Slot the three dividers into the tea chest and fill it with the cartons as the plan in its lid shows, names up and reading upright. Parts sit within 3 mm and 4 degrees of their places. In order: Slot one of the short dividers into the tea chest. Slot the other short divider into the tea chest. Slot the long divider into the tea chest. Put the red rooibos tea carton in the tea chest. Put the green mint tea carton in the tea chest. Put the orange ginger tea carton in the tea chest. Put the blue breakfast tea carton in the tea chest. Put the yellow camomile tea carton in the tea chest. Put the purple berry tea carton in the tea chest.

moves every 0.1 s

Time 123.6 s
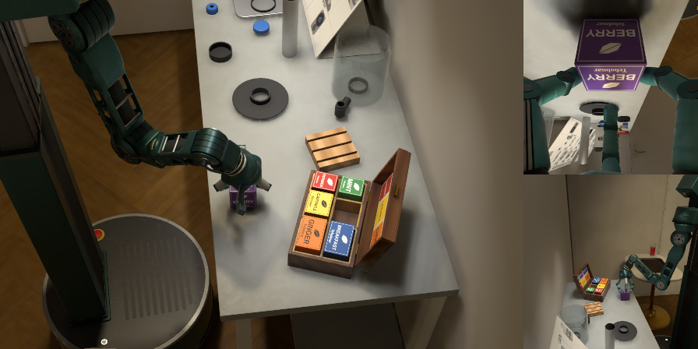C553 R482845513499586552413474542059t500456652i538522652m478513649e419823522

R504485494500502500500
R512477492499508500500t500512498i486492497m498501500
R520471490499515499500
R531466489500522499500t500511498
R540463488501529499500
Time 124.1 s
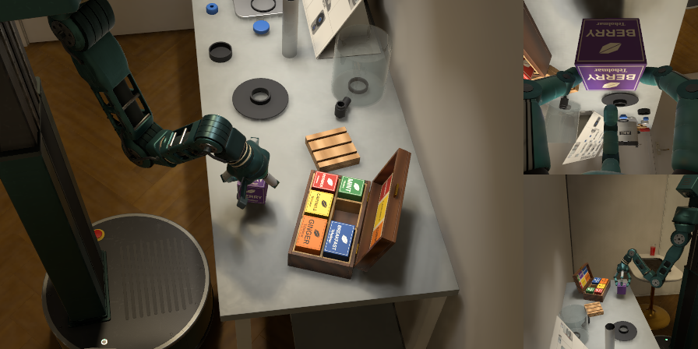C553 R491832508511586550424475560060t500456652i538522652m477514649e429820516

R546465488503533499500t500512498i485491497m501500500
R548470488505535499500t500513498
R547478488506535500500
R547484486506536500500i484491496
R546490486506536501500t500511497i485491496
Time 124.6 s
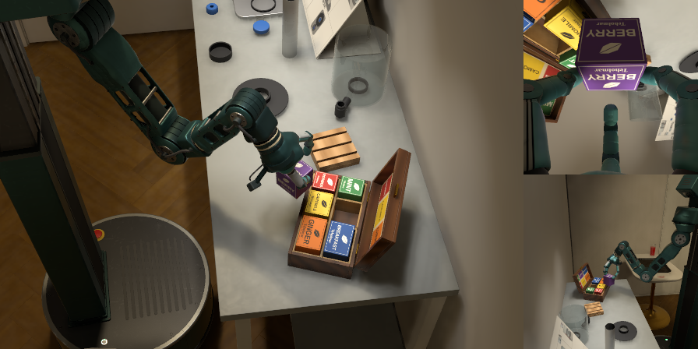C553 R518817500542582540475468591060t500457653i539522652m477513649e447811512

R546495485505536501500t500510498i486492497m498501501
R544501485502536502500t500509498i487493497m497502501
R541506485500536503500
R534510488498533504500t500510498i486492497m499500500
R526513490496529504500t500512497i484491496m502499499
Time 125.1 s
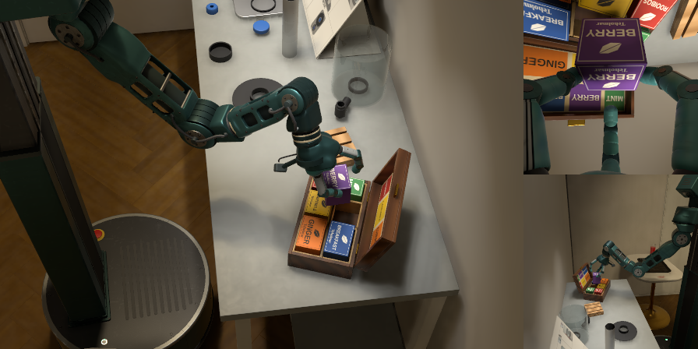C553 R541818491555583510537465586062t500456652i538522652m475515650e462800516

R517513493495522504500m503498499
R510511496496515503500
R506509497497511503500t500512498
R504508498497509503500
hold
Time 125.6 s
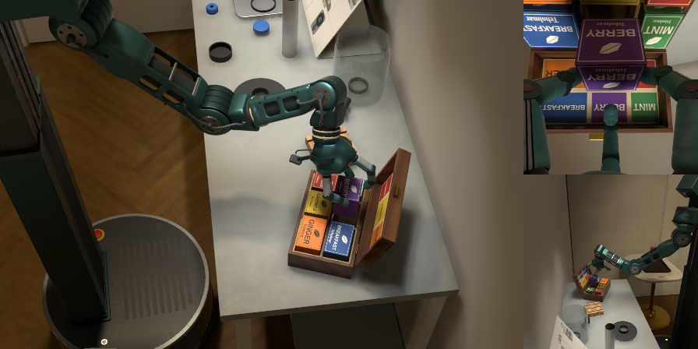C553 R547824488549586488563474573060t500456652i538522652m477513649e469794519

R501501500
hold
Rt500511498i485492497m499501500
R499501500i485492497
R499506500i486492497
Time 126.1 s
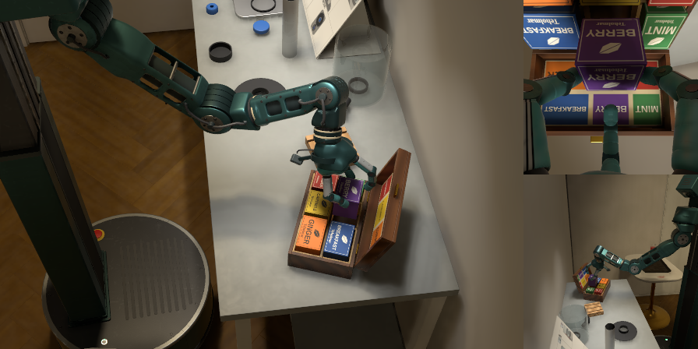C553 R547825488549586487564475573060t500456652i538522652m477513649e469794520

R499511500500501499500t500512498i485492497
R499514500i484491496m501499500
R499515500
R499516500
R500515500
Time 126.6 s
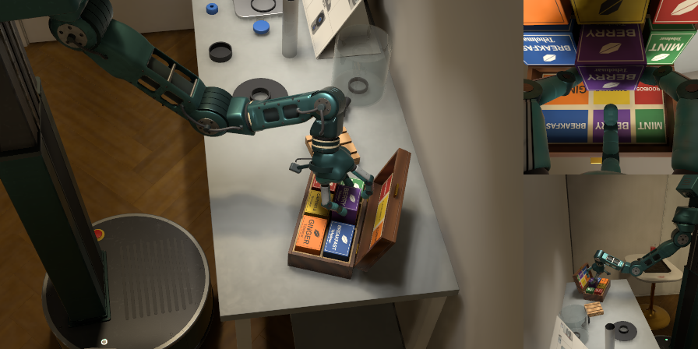C553 R546833488549586487564474572059t500456652i538522652m478513649e467797520

R500514500i484492497m499500500
R500512500t500511498i485492497
R500510500i486493497m498501501
R500507500t500510498i486493497
R500503500t500511498i485493497
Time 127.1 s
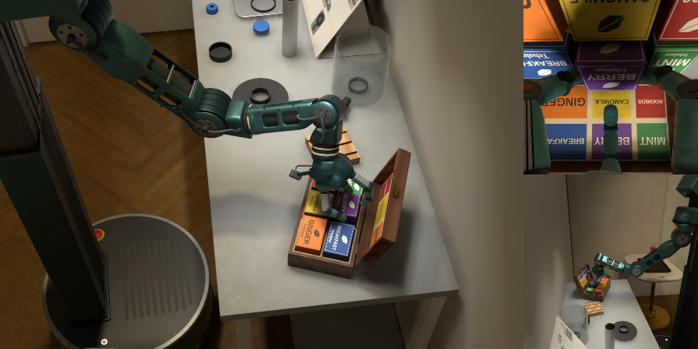C553 R547839488550586487564474572061t500456652i538522652m476514650e466798520

R500501500
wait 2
Rt500508499i489494498
R501500500t500503500i496498500
Rt500499500i501500500
Rt500499500i501501500m499501500
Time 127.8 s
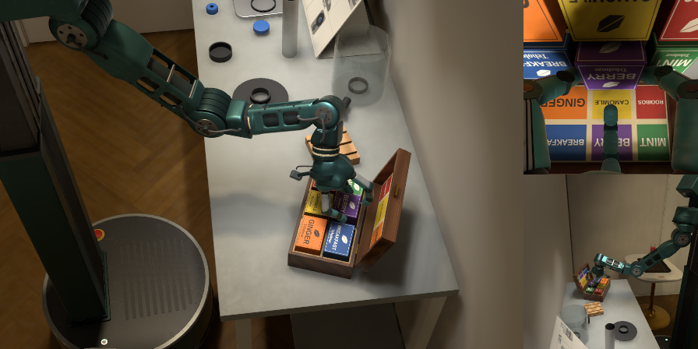C553 R547839488550586487564474572062t500455653i540523653m476514650e466798520

Rt500498500i501501500m498501500
Rt500498500i501501500m497502500
Rt500495500i504502500m492504501
Rt500494500i505503500m486508502
R501500499t500497500i503502500m485508502
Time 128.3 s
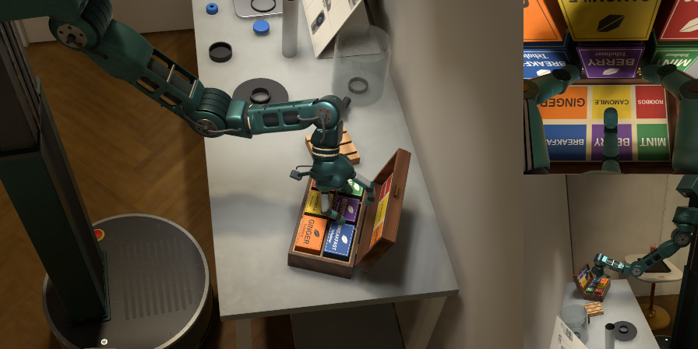C553 R547839488550586487564474572075t500450653i543525653m469518651e466798520

Rt500501500i500500499
R500500500i498499500
R499499500m497502500
R498493501
R496487501499500499500
